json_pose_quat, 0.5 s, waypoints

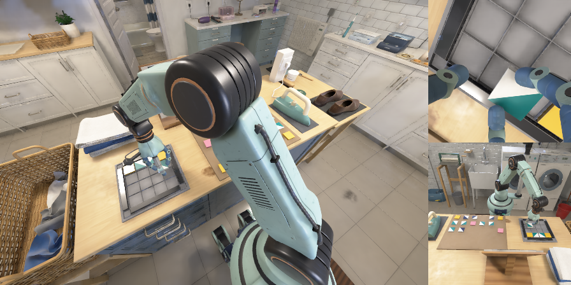R 393 232 70, -26 -1 -97, 97 1 -26, 47, tips 0 -41 147, 25 11 149, -24 10 149. Base. Camera 41 174 601, 53 -29 -79, -48 -88 0
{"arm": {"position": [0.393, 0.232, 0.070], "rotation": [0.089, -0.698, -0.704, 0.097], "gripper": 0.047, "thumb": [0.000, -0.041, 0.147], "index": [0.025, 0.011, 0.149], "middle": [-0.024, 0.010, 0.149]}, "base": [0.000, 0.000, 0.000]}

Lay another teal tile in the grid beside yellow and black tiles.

{"arm": {"position": [0.417, 0.361, 0.066], "rotation": [0.090, -0.703, -0.699, 0.092], "gripper": 0.033, "index": [0.012, 0.008, 0.146], "middle": [-0.010, 0.008, 0.144]}}
